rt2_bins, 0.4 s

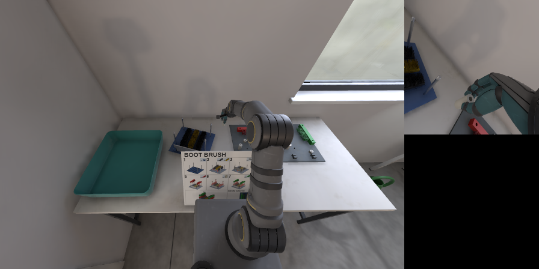R 618 23 167, 0 0 -100, 100 8 0, 13, tips 12 27 105, 20 51 105, 5 53 105. Base. Head 0 50. Camera 17 159 749, 64 0 -77, 0 -100 0

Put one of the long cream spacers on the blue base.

0 129 176 148 129 128 170 255 127 127 128 128 128 128 128 128 128 128 128 128 128 128
